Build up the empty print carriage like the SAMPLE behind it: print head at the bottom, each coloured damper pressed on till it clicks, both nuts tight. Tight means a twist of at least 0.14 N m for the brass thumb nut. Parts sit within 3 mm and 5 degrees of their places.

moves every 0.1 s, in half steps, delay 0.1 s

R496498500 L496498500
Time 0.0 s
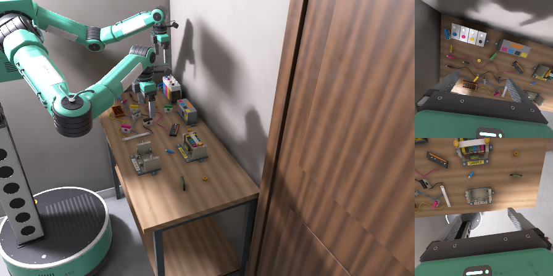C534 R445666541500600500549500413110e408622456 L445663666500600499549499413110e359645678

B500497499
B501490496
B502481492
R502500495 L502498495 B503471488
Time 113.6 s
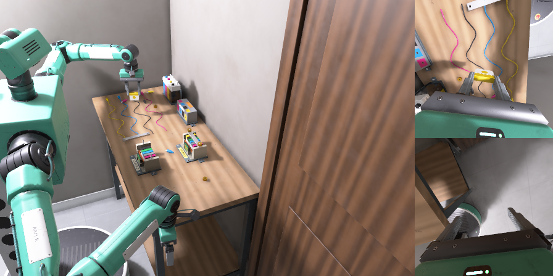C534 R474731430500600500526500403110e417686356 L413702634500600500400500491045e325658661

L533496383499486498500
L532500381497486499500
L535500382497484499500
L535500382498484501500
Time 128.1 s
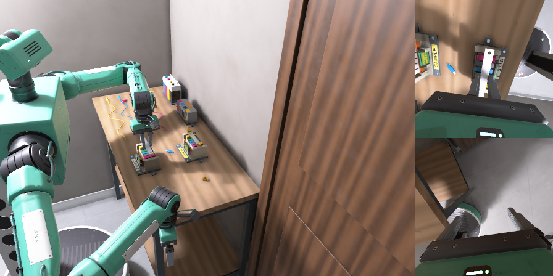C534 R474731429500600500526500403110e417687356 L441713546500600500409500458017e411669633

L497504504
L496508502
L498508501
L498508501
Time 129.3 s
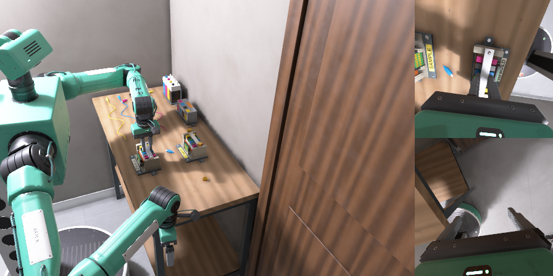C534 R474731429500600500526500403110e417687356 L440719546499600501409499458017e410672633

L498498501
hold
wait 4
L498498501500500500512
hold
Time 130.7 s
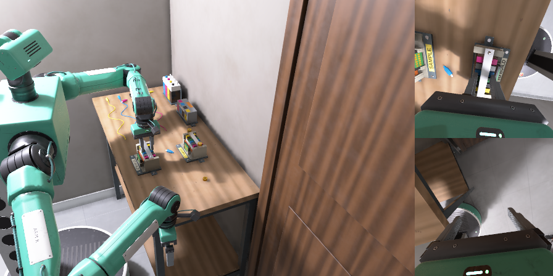C534 R474731429500600500526500403110e417687356 L441717546499600500410499457034e410672633

L537446485499480498500
L567462473500466500500
L588480465500456500500
L595492461500452500500
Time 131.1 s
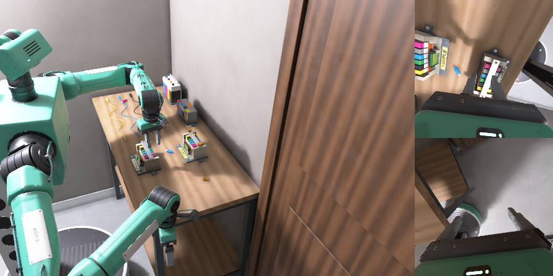C534 R474731429500600500526500403110e417687356 L453709541499600500421500439034e418667626

L602496457499448498500
L610498455499444498500
L613498453499442498500e552488418
L615500453501440497500
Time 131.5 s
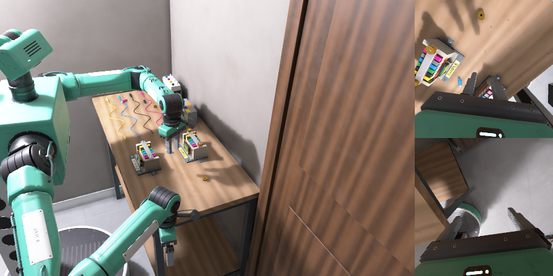C534 R474731429500600500526500403110e417687356 L475709531499600500450499413034e428666611

L612504454501442497500
L606514457499444498500
L590534466499454498500
L570552474501464497500
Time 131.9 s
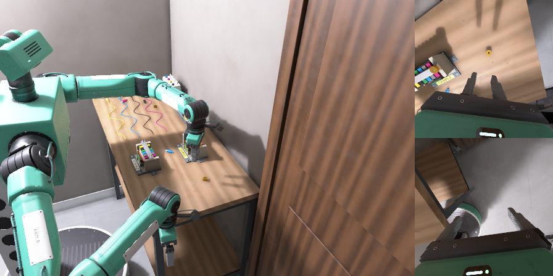C534 R474731429500600500526500403110e417687356 L497712522499600500486500401034e436666592

L542558485501478497500
L517550493
L502530499499498498500
L499510503499498498500
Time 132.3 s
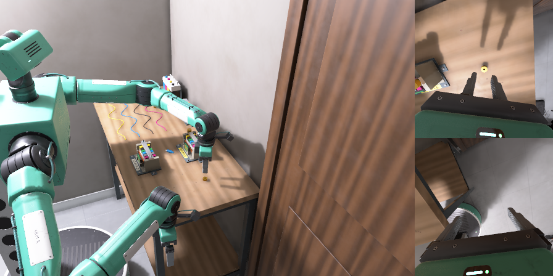C534 R474731429500600500526500403110e417687356 L503722519499600500496500400034e437671586

hold
hold
hold
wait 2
L496514500e502502495
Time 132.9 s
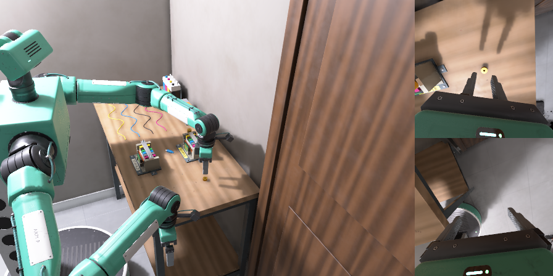C534 R474731429500600500526500403110e417687356 L503722519500600500497500400034e437671586

L495532498501500497500
L496544500
L497546499
L498542501
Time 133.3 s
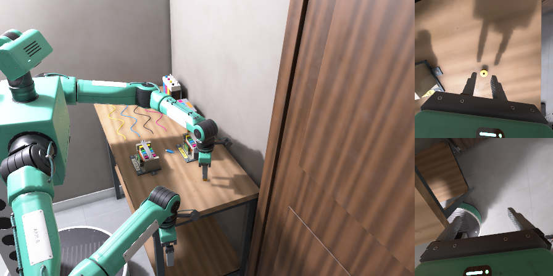C534 R474731429500600500526500403110e417687356 L503730519501600500497500400034e437675586

L498530501
L496516502
hold
hold
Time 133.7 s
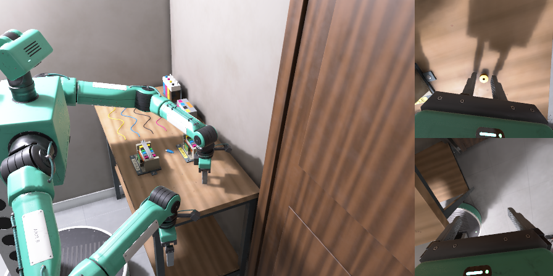C534 R474731429500600500526500403110e417687356 L503735519501600500497500400034e437677585

hold
hold
L498498501500500500466
hold
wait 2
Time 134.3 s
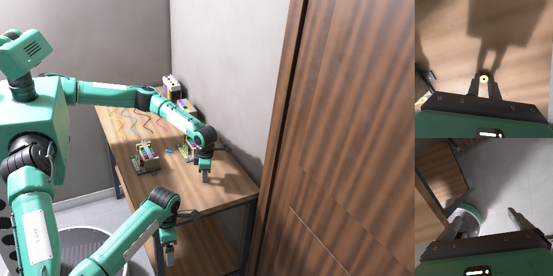C534 R474731429500600500526500403110e417687356 L503735519501600500497500400019e437677585

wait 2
L498472501
L496444502
L493412504498498501500e507452505
L484398504498492501500
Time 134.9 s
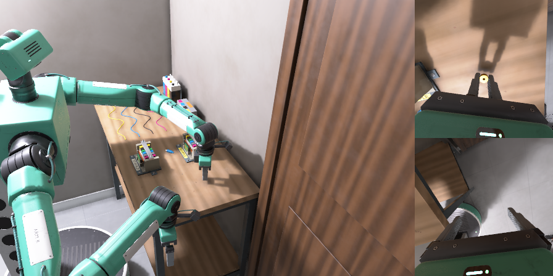C534 R474731429500600500526500403110e417687356 L503728519501600500497500400019e437672587

L457398509500476500500
L424420515500460500500
L399452524498446501500
L386478529499438503500e470508575
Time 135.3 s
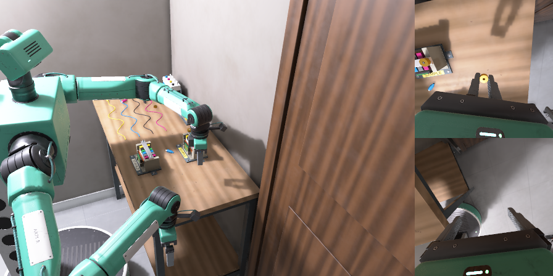C534 R474731429500600500526500403110e417687356 L492709521501600500518500402019e434666597

L381494527499434503500e469514569
L378498526499434503500e467514565
L384500525498438501500
L395502524498442501500
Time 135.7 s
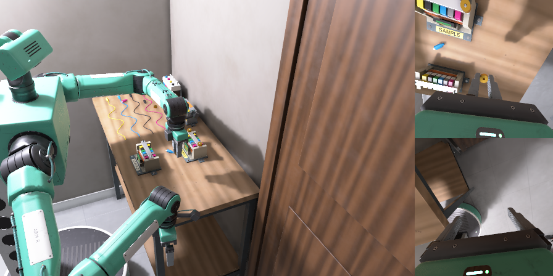C534 R474731429500600500526500403110e417687356 L469708527501600500559500419019e427669612

L405508521499448503500e473492544
L413514519499452503500e473482544
L431520516499462503500e478494532
L456524510499476503500
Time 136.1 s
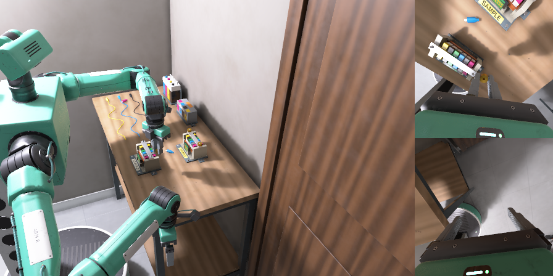C534 R474731429500600500526500403110e417687356 L450710531501600500584500446019e422667620

L478518505
hold
hold
hold
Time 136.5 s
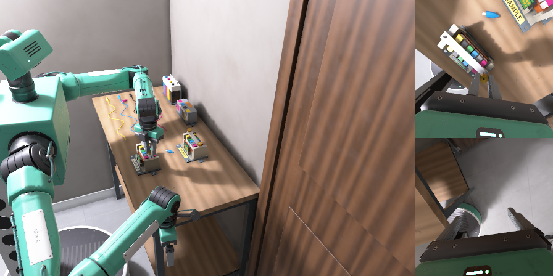C534 R474731429500600500526500403110e417687356 L446713532499600500588501452019e421669621

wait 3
L498500501
hold
L499504503
L499508503
L498510501
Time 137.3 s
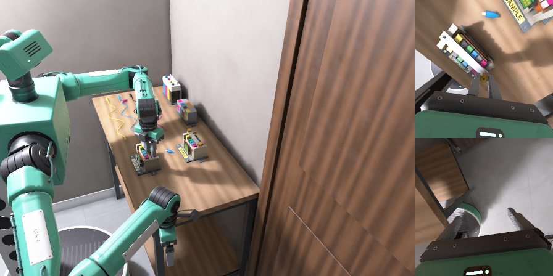C534 R474731429500600500526500403110e417687356 L447714532499600500588501452019e421670621

L498508501
L498506501
L498508501
L496508502
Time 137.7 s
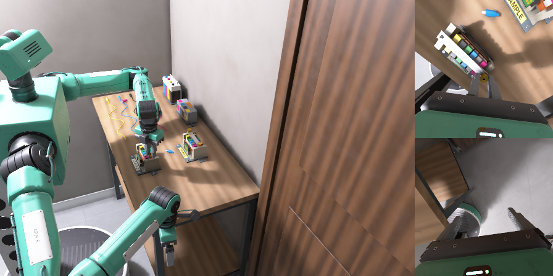C534 R474731429500600500526500403110e417687356 L447716532499600500588501452019e421671621

L496506502
L498498501
hold
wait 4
L498498501499536498500
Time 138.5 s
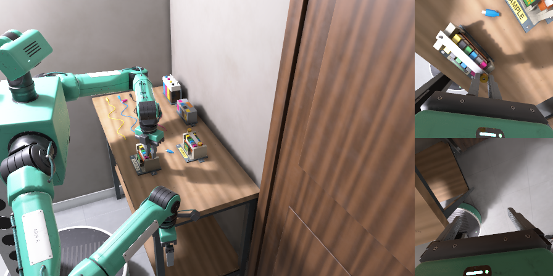C534 R474731429500600500526500403110e417687356 L447716532499600500588501452019e421671621

L498498501499574498500
L498498501501598497500
L498498501501608497500
L498498501500614500500
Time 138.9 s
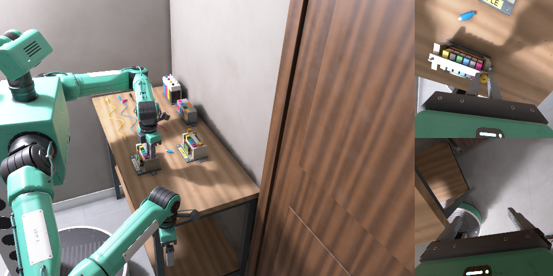C534 R474731429500600500526500403110e417687356 L447716532500600500542500409019e421670622

L498498501500616500500
L498498501500614500500e501486502
L498498501502616499500
L497498499501616497500
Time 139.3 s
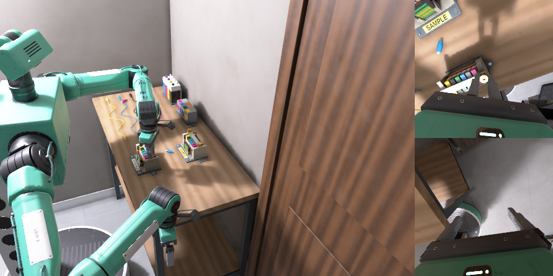C534 R474731429500600500526500403110e417687356 L447716533500600500463500407019e421668622

L497498499499616498500
L497498499500616500500
L497498499502616499500
L497498499502614499500
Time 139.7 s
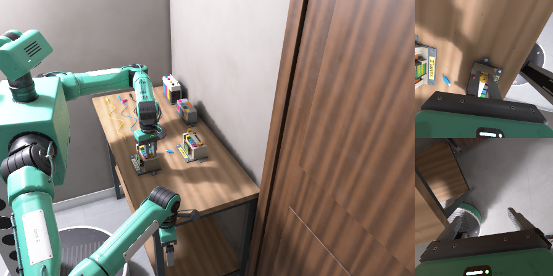C534 R474731429500600500526500403110e417687356 L447716533500600500407500465019e421667622

L497498499499616498500e500490500
L497498499499614498500
L497498499500614500500
L496498497500614500500
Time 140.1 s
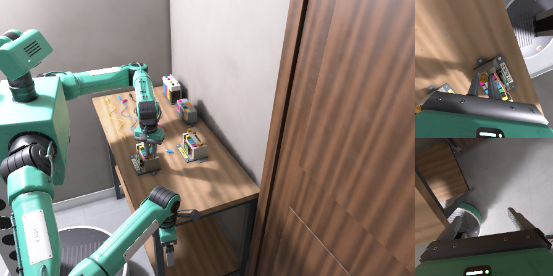C534 R474731429500600500526500403110e417687356 L447716533500600500415500553019e421666622

L496498497500616500500
L495498498500616500500
L496498500499616498500
L496498500500616500500e499492503
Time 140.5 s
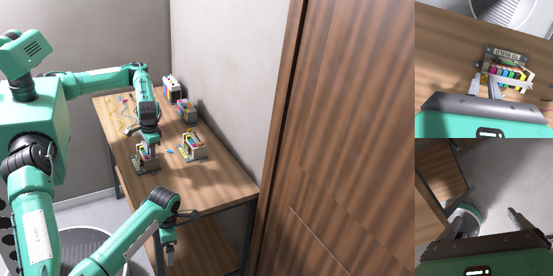C534 R474731429500600500526500403110e417687356 L447716533500600500471500596019e421665622

L496498500502616499500
L496498500500616500500
L496498500500614500500
L496496500500604500500
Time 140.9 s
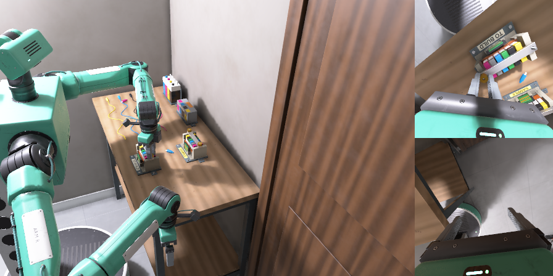C534 R474731429500600500526500403110e417687356 L447716532500600500550500587019e421664622

L496496500500588500500
L496496500500554500500
hold
hold
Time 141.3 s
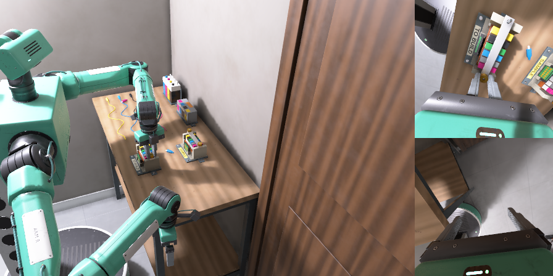C534 R474731429500600500526500403110e417687356 L447716532500600500581500558019e421664622

L496496500500500500500
hold
L498498501
hold
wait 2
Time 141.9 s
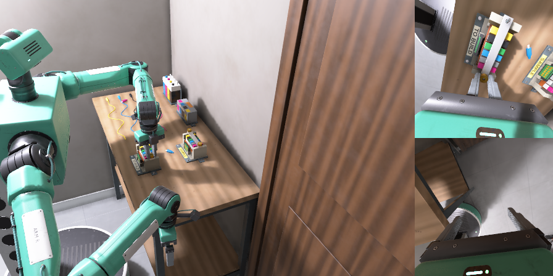C534 R474731429500600500526500403110e417687356 L447716532500600500581500558019e421664622

L496498502500460500510
L496498500500420500509
L496498502500394500500
L498498501500384500500e499502503
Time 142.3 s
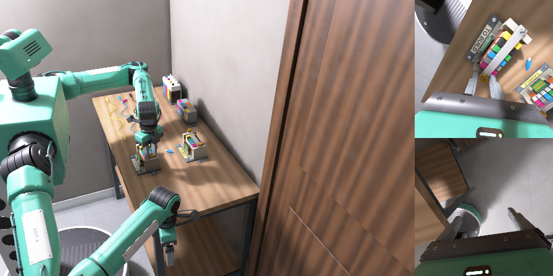C534 R474731429500600500526500403110e417687356 L447716532500600500547500588028e421665622

L498498501500378500500
L498498501500376500500
L496500502500378500500
L496500502500378500500e499504503
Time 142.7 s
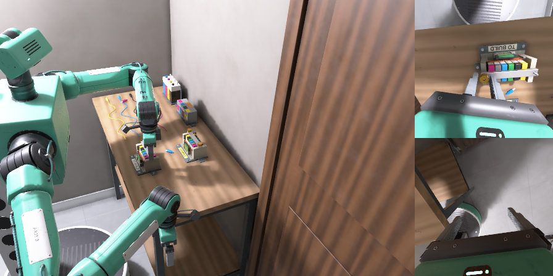C534 R474731429500600500526500403110e417686356 L447716532500600500462500593028e421666622

L498498501499376498500
L498498501499378498500
L498498501498380501500
L498500501498378501500e500506500
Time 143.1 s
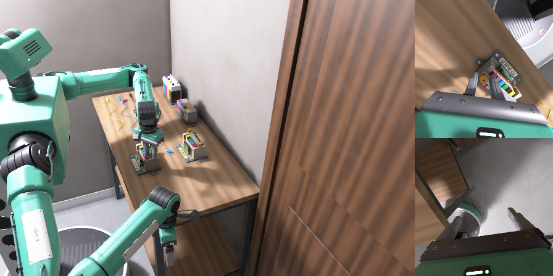C534 R474731429500600500526500403110e417687356 L447716532500600500405500530028e421668622

L498498501498378501500
L496498502500378500500
L496498502500376500500
L496500502500376500500e501508497
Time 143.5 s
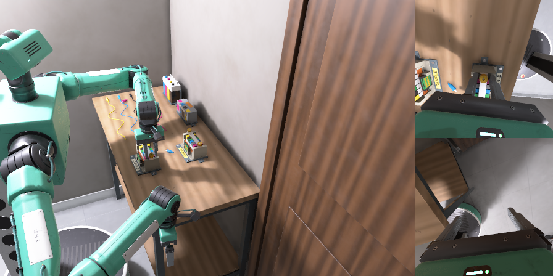C534 R474731429500600500526500403110e417687356 L447716532500600500416500446028e421669622

L498500501498378501500
L498498501498378501500
L498498501498378501500e499510498
L498498501500378500500
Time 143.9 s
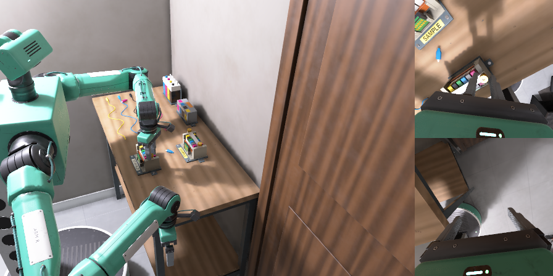C534 R474731429500600500526500403110e417687356 L447716532500600500487500401028e421671622

L498500501500376500500
L496500500500378500500e501510497
L498500501499378498500
L498498501499380498500
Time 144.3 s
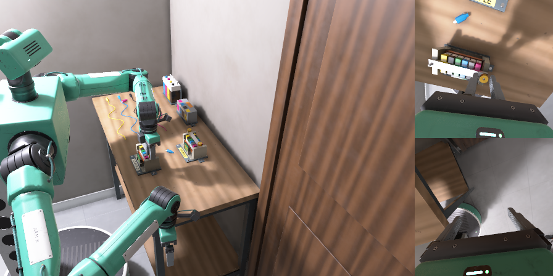C534 R474731429500600500526500403110e417687356 L447716532500600500568500427028e421673621

L498498501497390499500e499508498
L496498502498406501500
L496498502500442500500
L498498501500478500500
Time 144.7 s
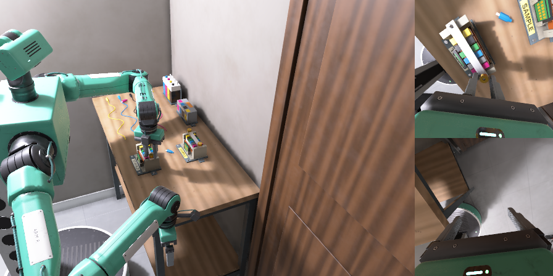C534 R474731429500600500526500403110e417687356 L447716532500600500598500483028e420674621

hold
hold
L496500502500536500472
L496500502500574500500
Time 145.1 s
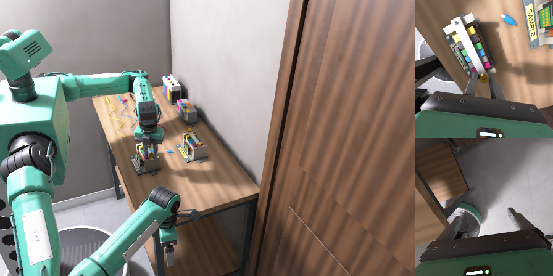C534 R474731429500600500526500403110e417687356 L447716532500600500597500476020e420674621

L496498502502598499500
L496498502502608499500
L498498501500614500500
L498498501500614500500e501486502
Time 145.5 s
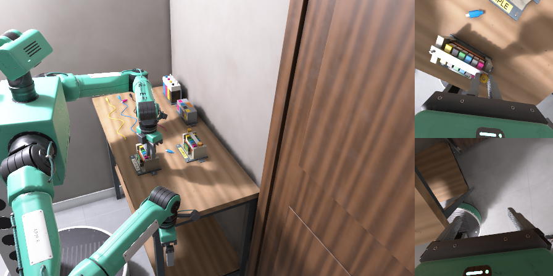C534 R474731429500600500526500403110e417687356 L447716532500600500555500416019e421673621

L498498501500614500500
L498498501502614499500
L498498501502614499500
L497498499500614500500
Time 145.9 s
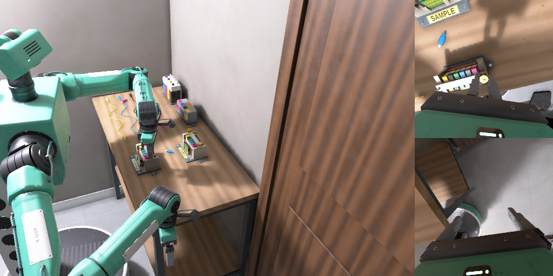C534 R474731429500600500526500403110e417687356 L447716532500600500477500403019e421671622

L497498499500612500500
L497498499502614499500e504486498
L497498499502614499500
L497498499500614500500
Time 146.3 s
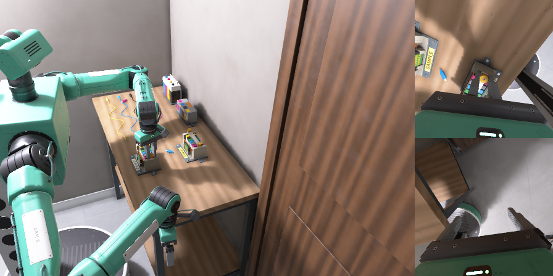C534 R474731429500600500526500403110e417687356 L447716533500600500414500449019e421669622

L497498499500614500500
L497498499500614500500
L497498499500614500500
L497498499500614500500e502488499
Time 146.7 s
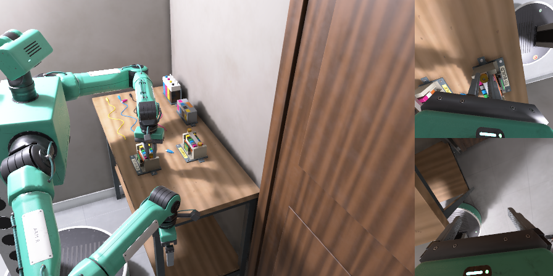C534 R474731429500600500526500403110e417687356 L447717533500600500404500528019e421668622

L497498499500614500500
L497498499499612498500
L496498500499614498500
L496498500500614500500
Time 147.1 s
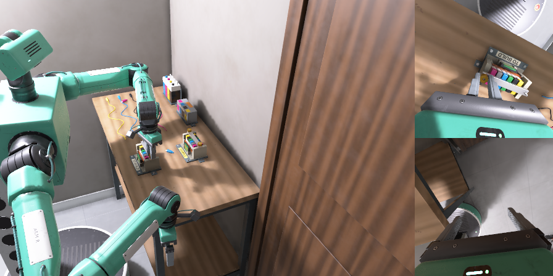C534 R474731429500600500526500403110e417687356 L447717533500600500455500589019e421666622

L496498500500614500500
L496498500500614500500
L496498500502614499500e502490499
L496498500502612499500
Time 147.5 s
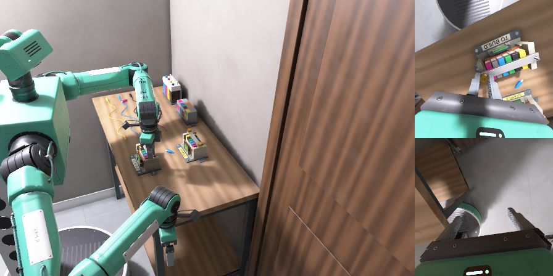C534 R474731429500600500526500403110e417687356 L447717532500600500533500594019e421665622

L496498500500602500500
L496498500500586500500
L496498500500554500500
hold
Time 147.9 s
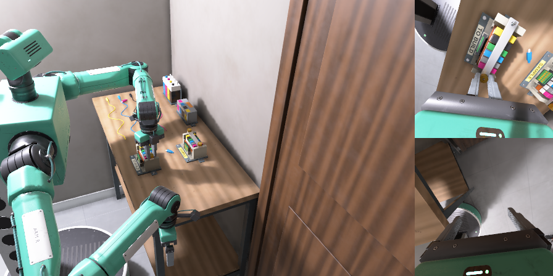C534 R474731429500600500526500403110e417687356 L447717532500600500581500559019e421664622

hold
hold
L496498500500460500510
L496498500500420500509
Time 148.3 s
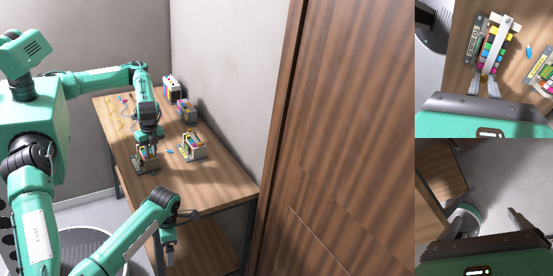C534 R474731429500600500526500403110e417687356 L447717532500600500576500565025e421665622

L496498502500392500500e499500503
L498498501500382500500
L498498501500378500500
L498500501498378501500
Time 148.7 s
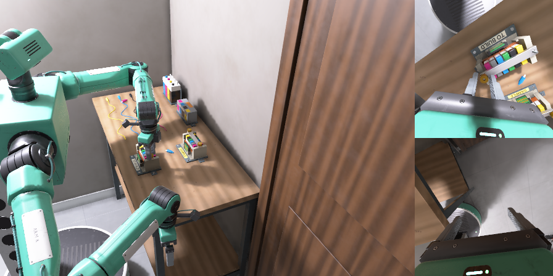C534 R474731429500600500526500403110e417687356 L447716532500600500505500600028e421665622

L499498503497376499500e499506498
L497498504500378500500
L496498502500378500500
L497500499500378500500
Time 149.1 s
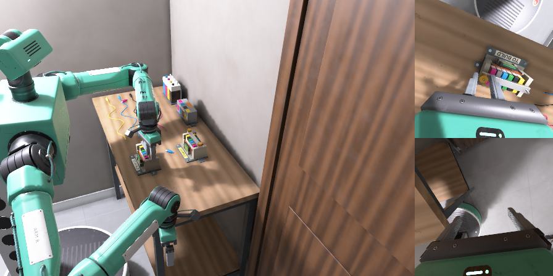C534 R474731429500600500526500403110e417687356 L447716532500600500426500568028e421667622

L498500501500378500500e500504500
L498498501500378500500
L498498501500376500500
L498500501497378499500
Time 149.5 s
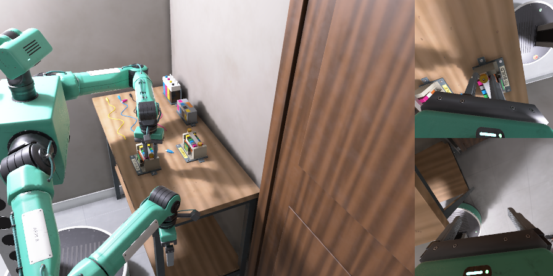C534 R474731429500600500526500403110e417687356 L447717532500600501401500487028e421668622

L498498501497378499500e498508501
L496498502498378501500
L496498502500378500500
L496500502500376500500e501508497
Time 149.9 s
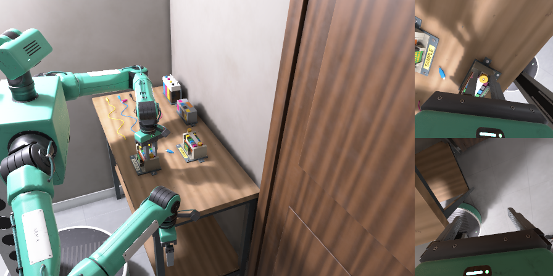C534 R474731429500600500526500403110e417687356 L447717532500600500446500416028e421670622

L498500501498378501500
L498498501498378501500
L498498501500378500500e500508500
L498500501500376500500
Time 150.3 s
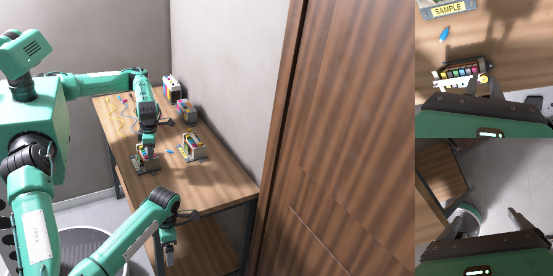C534 R474731429500600500526500403110e417687356 L447717532500600500530500405028e421672621

L498500501500376500500
L498500501497378499500
L498498501499390498500e498510501
L496498502500408500500
